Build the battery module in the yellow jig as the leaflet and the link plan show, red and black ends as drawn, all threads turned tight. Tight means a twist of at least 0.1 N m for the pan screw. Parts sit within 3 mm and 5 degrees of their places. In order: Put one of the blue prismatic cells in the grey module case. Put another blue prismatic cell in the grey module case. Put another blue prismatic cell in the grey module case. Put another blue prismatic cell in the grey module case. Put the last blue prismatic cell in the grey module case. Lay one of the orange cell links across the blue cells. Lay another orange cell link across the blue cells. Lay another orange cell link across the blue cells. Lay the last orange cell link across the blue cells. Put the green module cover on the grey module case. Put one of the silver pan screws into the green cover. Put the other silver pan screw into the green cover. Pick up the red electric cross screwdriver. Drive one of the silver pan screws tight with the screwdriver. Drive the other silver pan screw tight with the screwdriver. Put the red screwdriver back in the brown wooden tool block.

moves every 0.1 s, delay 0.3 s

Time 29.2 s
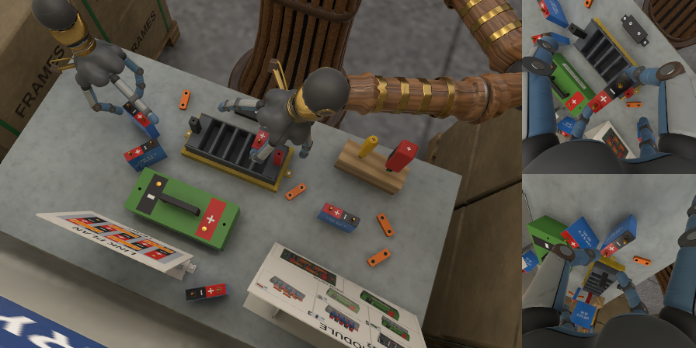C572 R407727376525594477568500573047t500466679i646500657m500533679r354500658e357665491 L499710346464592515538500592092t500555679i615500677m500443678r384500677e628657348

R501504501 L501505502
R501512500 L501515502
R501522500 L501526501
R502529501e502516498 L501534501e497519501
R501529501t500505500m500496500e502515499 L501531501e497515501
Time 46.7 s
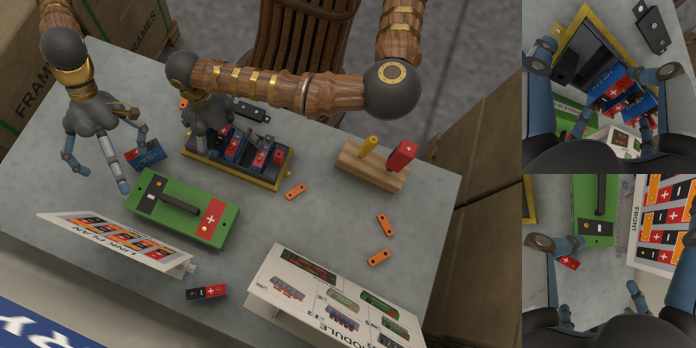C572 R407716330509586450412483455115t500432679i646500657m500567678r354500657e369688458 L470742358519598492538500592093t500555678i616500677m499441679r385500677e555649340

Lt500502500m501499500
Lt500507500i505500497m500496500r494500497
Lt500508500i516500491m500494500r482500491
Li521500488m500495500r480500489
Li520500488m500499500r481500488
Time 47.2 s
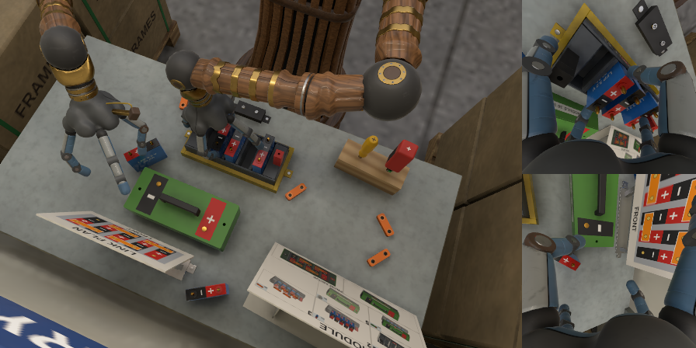C572 R407716330509586450412483455115t500432679i646500657m500567678r354500657e369689458 L470742359519598492538500592099t500557678i616500677m500438679r384500677e555649340

Li513500491r487500490
Li509500493r490500492
Li506500495m500501500
Lr496500497
hold
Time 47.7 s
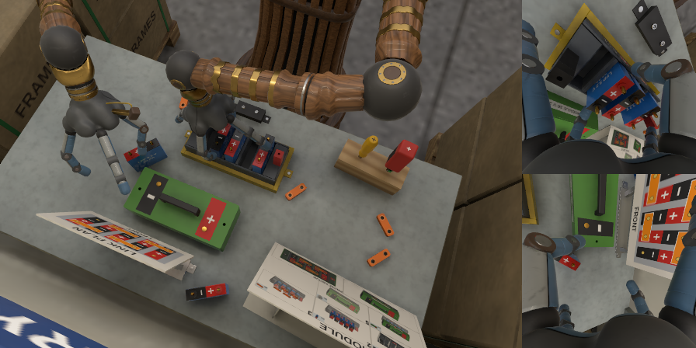C572 R407716330509586450412483455115t500432679i646500657m500567678r354500657e369688458 L470742359519598492538500592111t500565678i641500662m500434679r359500662e556649340

R502499502 L501497501i501500499r499500499
R503502506500500499500 L501490501
R505506512500499497500 L501480501
R508510521500498494500 L502466501r498500498e502481501
R509513528500498492500 L503457499500500501500t500503500m500497500r497500497e505476501
R510515530500498491500 L511459489498501503500t500506500m500494500e519475499
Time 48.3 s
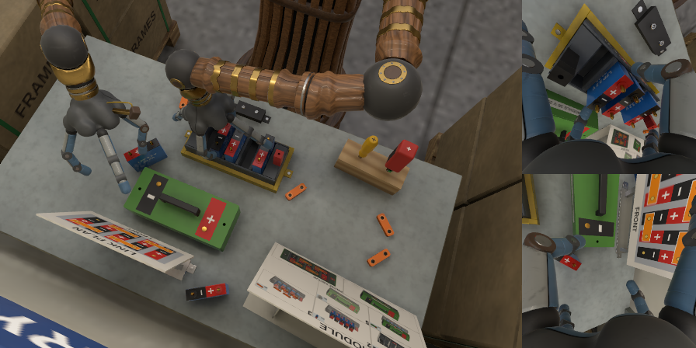C572 R408717331509586450412484455115t500432679i646500657m500567678r354500657e369689459 L470741359519598492538500592110t500565678i645500658m500435679r356500659e556648340

R511515528500497490500 L522467478495501506500t500503500m500497500e534479497
R509512522500498493500 L531479468492501509500t500506500m500494500e551487495
R507508514501499496500 L535490463489501512500t500502501m500497500e558491497
R505504507 L536495462488501513500t500508500m500492500e563495500
L536497463488502513500t500508500m500492500e564499504
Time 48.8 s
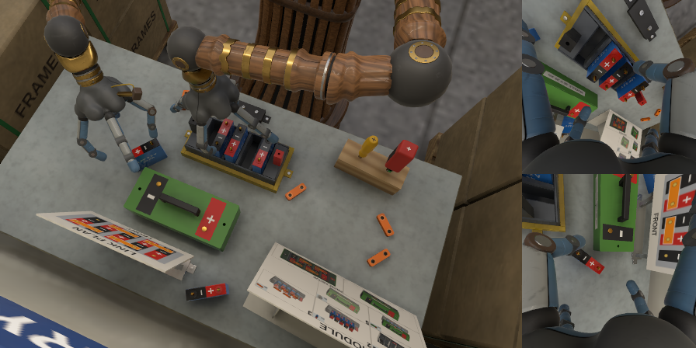C572 R413725346525583450412498452115t500432679i646500657m500567678r354500657e370704476 L476720352512598486539509592118t500569678i645500659m500431679r356500660e572634339

R500499501 L536497463488502513500m500493500e566504507
L536496463488501513500e565508511
L535497464488501512500e562510514
L532498467489502511500e555514516
L525497474493501508500e541510514
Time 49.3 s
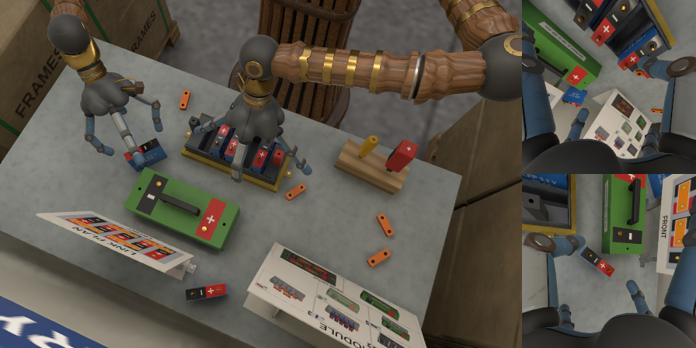C572 R414727349527583451413500451115t500432679i646500657m500567678r354500657e371706478 L493718332490593466537535586137t500579679i645500659m500422679r357500660e602633342

L517498482497500504500
L508499491
hold
hold
hold
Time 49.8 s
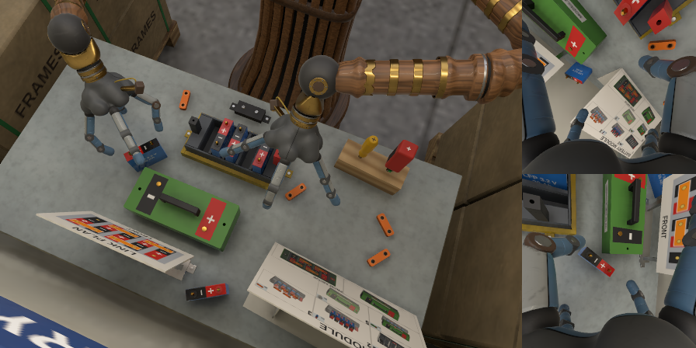C572 R414727349527583451413500451115t500432679i646500657m500567678r354500657e371706478 L508716316474584453531554579139t500579679i645500659m500421679r356500660e628637350

R501507501
R500517501
R500526501499499500500
R500530500t500503500m500497500e508515505
R501527500t500505500m500495500
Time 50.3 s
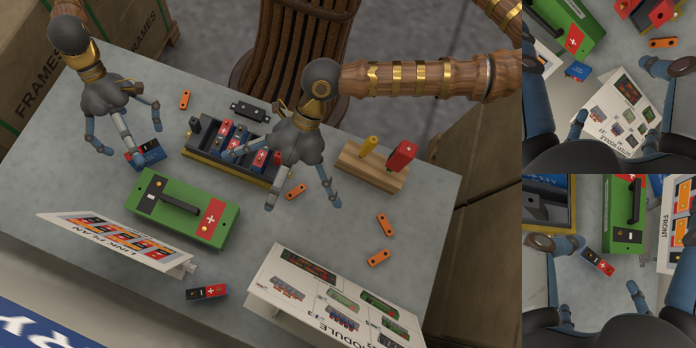C572 R414728349527583451413500451115t500432679i646500657m500567678r354500657e371706478 L508716315475584452531554578139t500579679i645500659m500421679r356500660e629638350

R501520501t500505500
R501515502t500505500m500495500
R501510501t500505500m500495500
R501505501t500505500
Rt500505500m500495500
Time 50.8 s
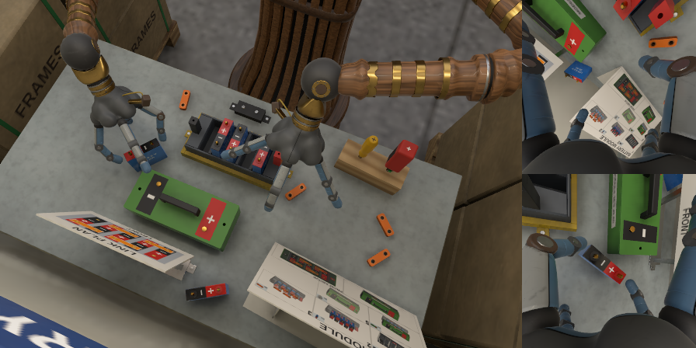C572 R414742348528583451413500450108t500436679i646500657m500564678r354500657e375714481 L508716315475584452531554578139t500579679i645500659m500421679r356500660e629638350

Rt500505500m500496500
Rt500505499i500500501m500493499r501500501
Rt500517495i496500504m500475493r506500505
R500499500t500528490i492500506m500459485r507500506
Rt500532488i492500506m500455482r508500506
Rt500533488i492500506m500454482r508500506
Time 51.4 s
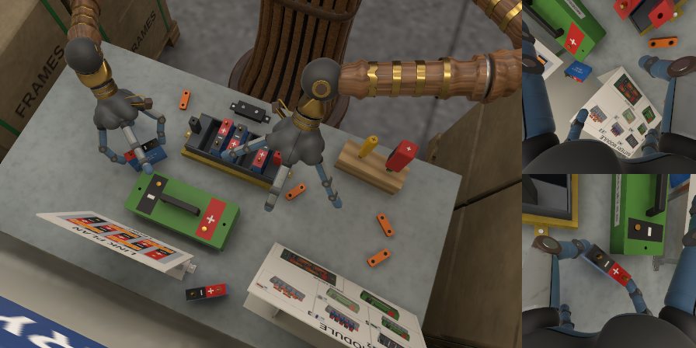C572 R414746349528583451413500451096t500443679i646500657m500559679r354500658e376716482 L508716315475584452531554578139t500579679i645500659m500421679r356500660e629638350

Ri492500506r508500506
Ri492500505r508500505
Ri492500505r508500505
Ri492500505r508500505
Ri492500505r508500505
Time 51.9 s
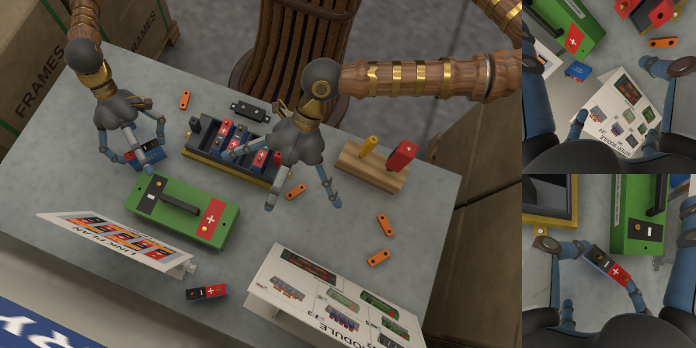C572 R414746348528583451413500451093t500444678i635500666m500557678r365500666e376716482 L508716315475584452531554578139t500579679i645500659m500421679r356500660e629638350

R500498501i491500505r509500505
Ri491500504r508500504
hold
Ri496500502r505500502
hold
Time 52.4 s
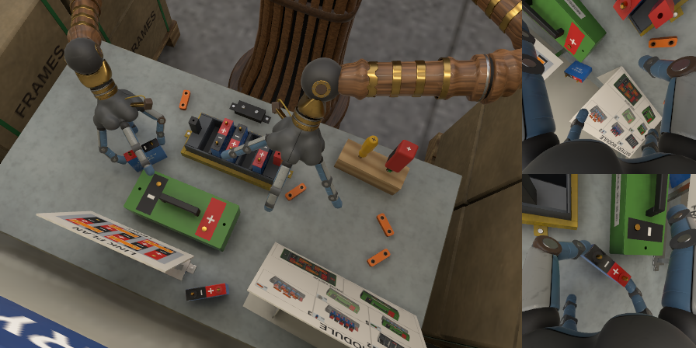C572 R414746348528583451413500450093t500444678i623500674m499557678r377500674e376716482 L508716315475584452531554578139t500579679i645500659m500421679r356500660e629638350

hold
R500489501
R500478501e492486493
R503465502500497500500m503454481
R506455504500493500500
R511450505500489500500
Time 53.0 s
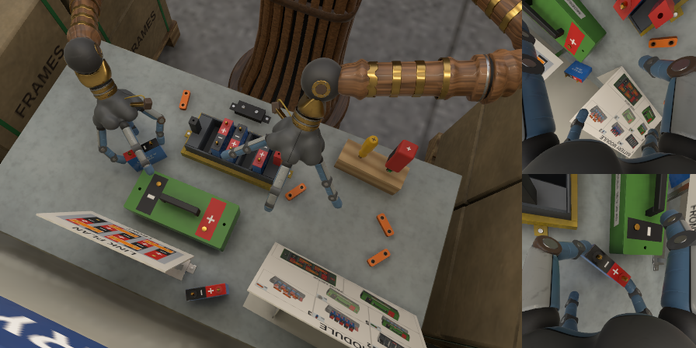C572 R414744348528583451413500451093t500445678i616500677m498557678r384500677e376715482 L508716315475584452531554578139t500579679i645500659m500421679r356500660e629638350

R517450505500485500500e488469479
R525453507500484500500e490470479
R533458509500484500500e493475479
R540467511500484500500e497482479
R544474513500484499500e500487479
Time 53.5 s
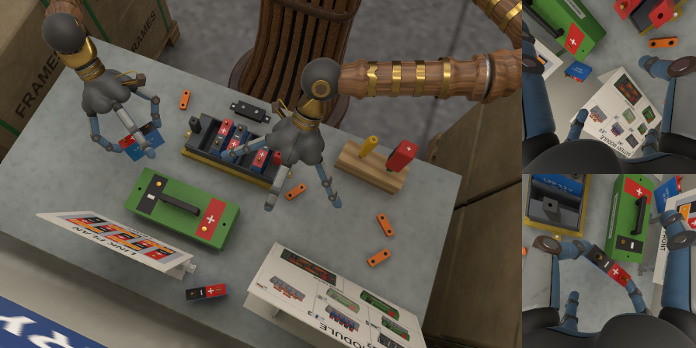C572 R418721350535583456422500437093t500445678i616500677m499557678r385500677e369702475 L508716315475584452531554578139t500579679i645500659m500421679r356500660e629638350

R548481514500484499500e503492478
R549487514500485500500e505496477
R548497513500485500500e508501477
R543506512500487499500e509506482
R529513509500492499500e507510491
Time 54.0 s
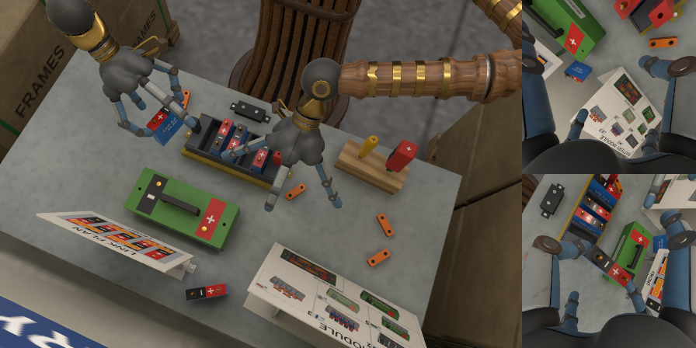C572 R443705358547583470447499415093t500445678i616500677m499557678r385500677e369692462 L508716315475584452531554578139t500579679i645500659m500421679r356500660e629638350

R513515505500496499500e505512498
R503509503e503508501
hold
hold
R500499501
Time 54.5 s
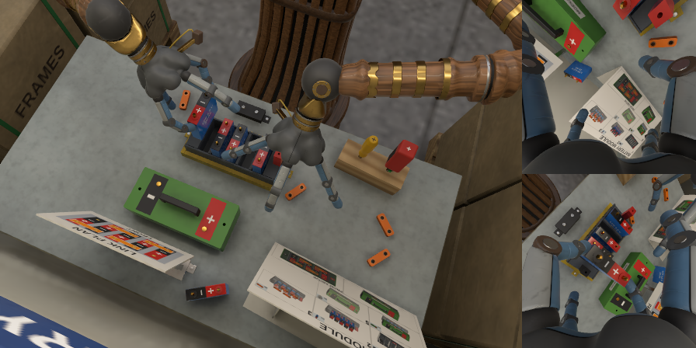C572 R460710362552583478461500408093t500445678i616500677m499557678r385500677e372695457 L508716315475584452531554578139t500579679i645500659m500421679r356500660e629638350

hold
R500498501
R500503501
R500514501
R501526501
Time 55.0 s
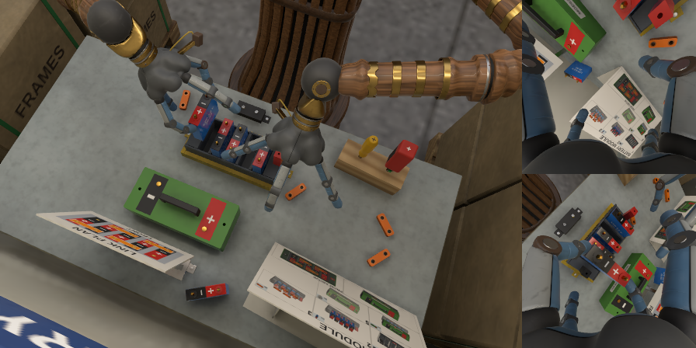C572 R460711362552583478461500408093t500445678i616500677m499557678r385500677e372696458 L508716315475584452531554578139t500579679i645500659m500421679r356500660e629637350

R501533501
R500532501e506518509
R500524501e504512507
R500517502e503509505
R500514502
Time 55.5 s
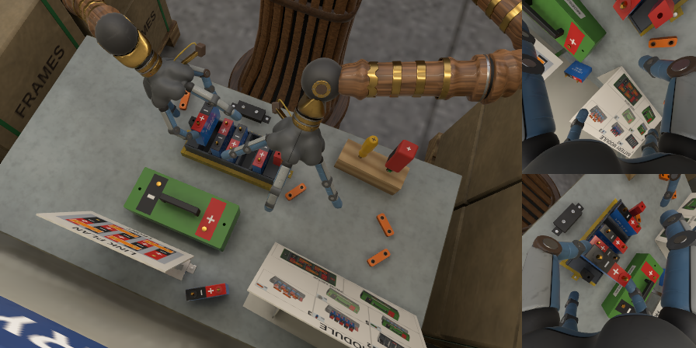C572 R460722362552583478461500408093t500445678i616500677m499557678r385500677e374704461 L508716315475584452531554578139t500579679i645500659m500421679r356500660e629637350

R500515501
R500519501
R500520501
R500518502
R500513502t500517495m502475493
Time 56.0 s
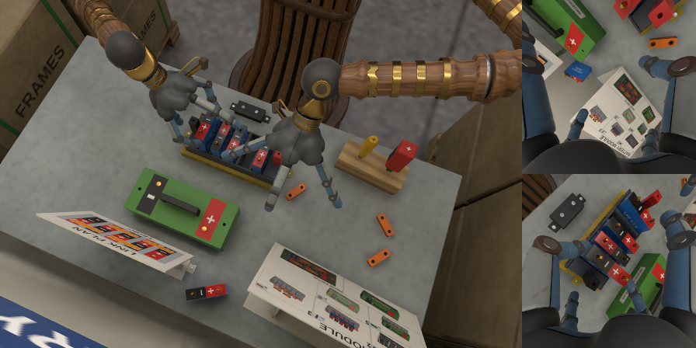C572 R460734362552582478461500408093t500445678i616500677m499557678r385500677e376710465 L508716315475584452531554578139t500579679i645500659m500421679r356500660e629638350

R500505501t500501500m500499500
Rt500499500m500501500
Rt500499500m499501500
Rt500498500m499501500
Rt500498500m499502500
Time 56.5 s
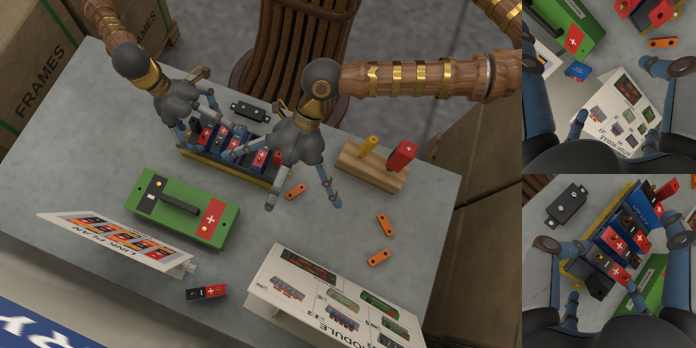C572 R460742362552582478461500408094t500444678i616500677m500558678r385500677e379715467 L508716315475584452531554578139t500579679i645500659m500421679r356500660e629637350

Rt500493500i512500494m500506500r487500494
Ri517500491r483500491
Ri517500490m501503500r480500488
Ri516500489r484500489
Ri514500489r486500490
Ri511500492r490500492
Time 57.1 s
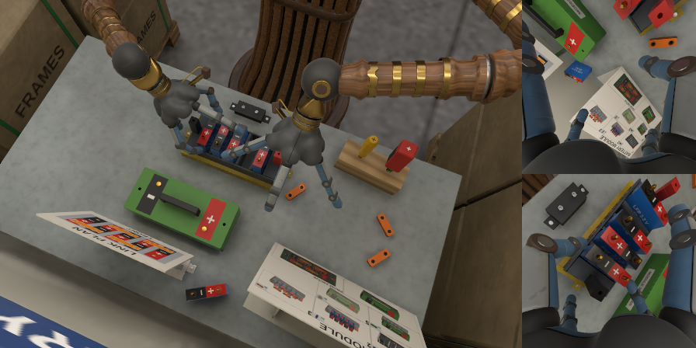C572 R460742362552583478461500408109t500436679i628500671m500564679r372500671e379715467 L508716315475584452531554578139t500579679i645500659m500421679r356500660e629638350

hold
Ri503500498
Ri501500499
R500494501e497494497 L500495502500501499500t500494500m500505500r498500498
R500486501 L499487503501502498500
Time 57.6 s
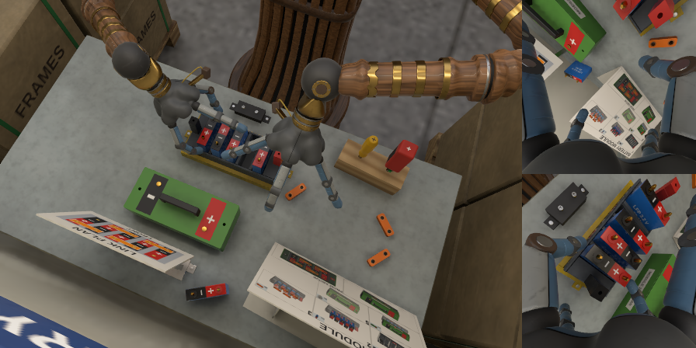C572 R460742362552583478461500408110t500435679i645500658m500565679r355500658e379715467 L508716315475584452531554578139t500579679i645500659m500421679r356500660e629638350

R494477500499500502500t500494500i503500498m500506500 L498480503503505496500t500489500m500510500
R484470498498500504500m500507500 L498477503506508494500t500497500i501500499m500505500
R472470495498501508500i502500498m500505500 L497474503508510493500t500487499i499500501m500520498r499500499e491478501
R464478493497503512500t500493500m500508500 L497474503509512492500t500498500i502500498m500503500r496500497e489477501
R459485492495503515500t500496500m500505500 L497474503509513492500t500491499i501500499m500512498r497500497
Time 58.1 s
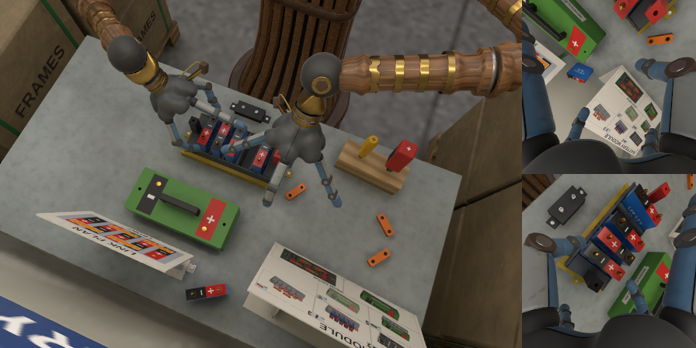C572 R458735362550583477461498408115t500432679i645500659m500567679r354500658e377711466 L508710316476587457538550578124t500571679i644500659m500428679r358500661e628633350

R457488492494503517500t500492500m500509500e486470502 L496473504510513493500t500503501i502500498m500494501r496500496
R457489492495504517500 L497473504510513493500i503500497
R458490492495504517500 L497474503510513494500
R458490492495504517500 L497475503510513495500t500502500
R458490492494504517500e492478503 L497475503510513495500e481497494
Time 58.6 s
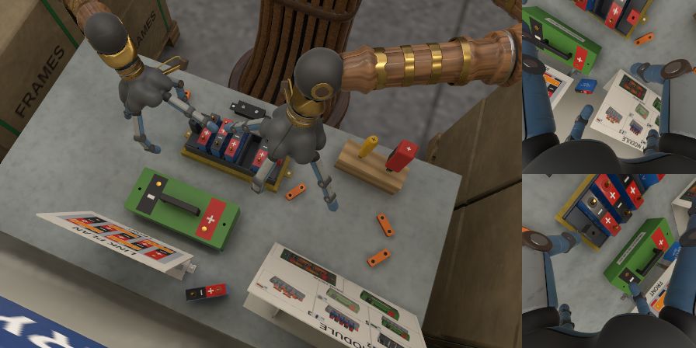C572 R435726357526591468459480411134t500423679i646500657m500577679r354500658e369695465 L506696318481596478562529573108t500565679i643500660m500437678r355500658e623623351

R458490491494504517500e493479504 L497474503510513496500e479497494
R458490492494504517500e494482504 L497474504510513496500e478499493
R458490492494504516500e495484504 L498475504510513497500e477501493
R459491492495503515500 L497476503510513498500e477502493
R465492493496502512500 L497477503508510498500e478500494
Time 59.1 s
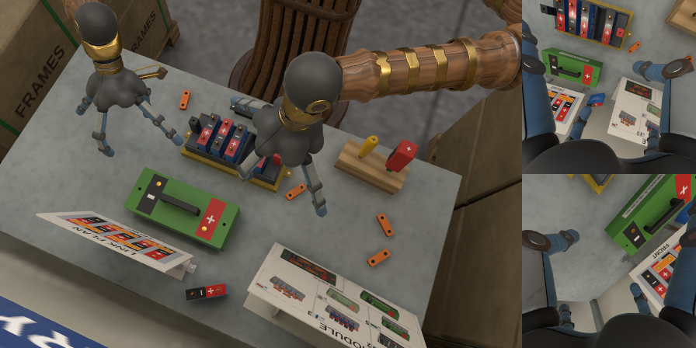C572 R408720350492590456464457418140t500421679i646500657m500580679r354500658e363681469 L504681320487599504582509556116t500568679i643500660m500432679r354500657e613620348

R473493495497502507500 L498480503506506499500e483497497
R484496498 L499485504503503499500e487497498
Le492500498
hold
L502500500500500500500
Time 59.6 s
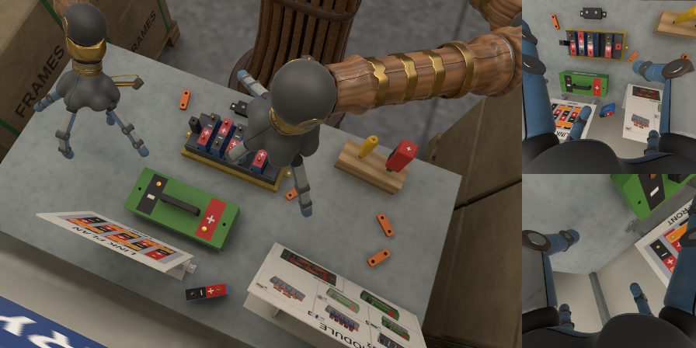C572 R390716346475584452469446422140t500421679i646500657m500580679r354500658e361676471 L503670322491598519590500543116t500568679i643500660m500432679r354500657e606619346

hold
hold
hold
hold
hold
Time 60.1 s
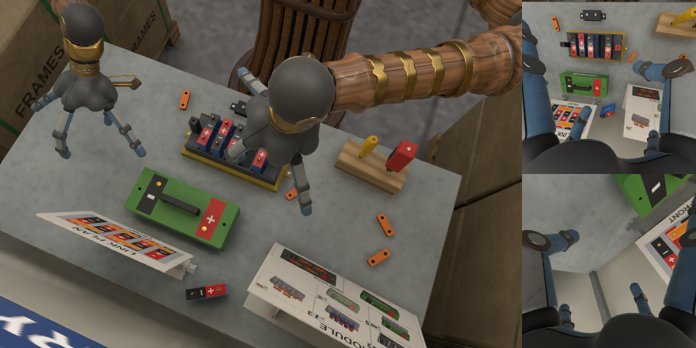C572 R390716346475584451469446422140t500421679i646500657m500580679r354500658e361676472 L502669322492598519591500542116t500568679i643500660m500432679r354500657e605619346

hold
B501503498
B505510493
B511521486
R503500498 B516532479
R504500497 B521542472
B525549468
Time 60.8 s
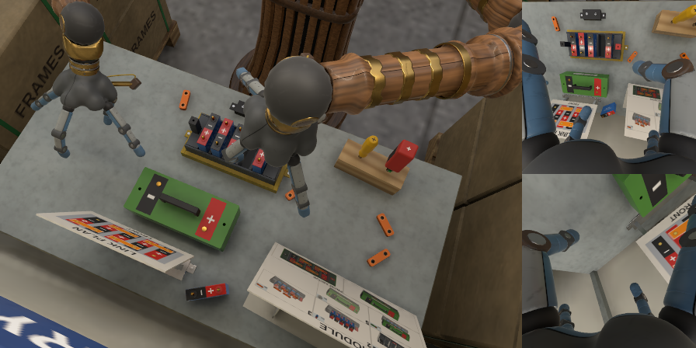C572 R389716346474584452468445423140t500421679i646500657m500580679r354500658e362676472 L501669321492598518591500541116t500568679i643500660m500432679r354500657e605619344

B527553465
B528555463
B529554462
B528552464
B525548467
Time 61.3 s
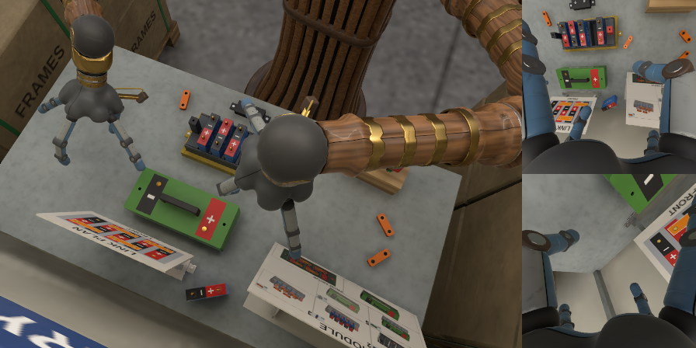C572 R392716341469584455459446427140t500421679i646500657m500580679r354500658e378676469 L500669302494598520595500530116t500568679i643500660m500432679r354500657e605619316

B521541472
B516532478
B511523485
B505512492
hold
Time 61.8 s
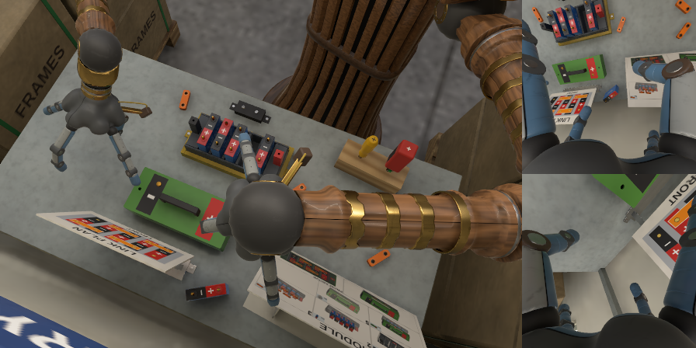C572 R393716336463584460450446432140t500421679i646500657m500580679r354500658e396676466 L495669284497598521598500518116t500568679i643500660m500432679r354500657e600619284

hold
hold
hold
hold
hold
